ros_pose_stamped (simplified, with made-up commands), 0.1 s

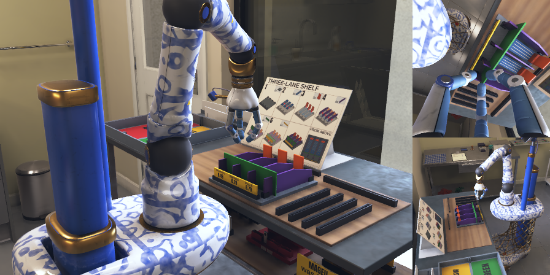R 348 74 194, 5 5 -100, 100 2 5, 21, tips 0 -19 147, 16 9 147, -16 10 146. Base. Camera -420 -849 553, 55 79 -29, 82 -58 -2
pose: {position: {x: 0.3480, y: 0.0742, z: 0.1935}, orientation: {x: 0.699, y: 0.714, z: 0.033, w: 0.000}}
gripper: {position: 0.0208}
thumb: {thumb_x: 0.0000, thumb_y: -0.0185, thumb_z: 0.1465}
index: {index_x: 0.0159, index_y: 0.0093, index_z: 0.1466}
middle: {middle_x: -0.0156, middle_y: 0.0095, middle_z: 0.1463}
base: {forward: 0.0000, left: 0.0000, turn_left: 0.000}

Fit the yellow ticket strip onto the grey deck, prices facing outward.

pose: {position: {x: 0.3475, y: 0.0746, z: 0.2093}, orientation: {x: 0.699, y: 0.714, z: 0.034, w: 0.018}}
gripper: {position: 0.0212}
thumb: {thumb_x: 0.0000, thumb_y: -0.0193, thumb_z: 0.1465}
index: {index_x: 0.0158, index_y: 0.0091, index_z: 0.1469}
middle: {middle_x: -0.0154, middle_y: 0.0093, middle_z: 0.1461}
base: {forward: -0.0001, left: 0.0001, turn_left: 0.000}
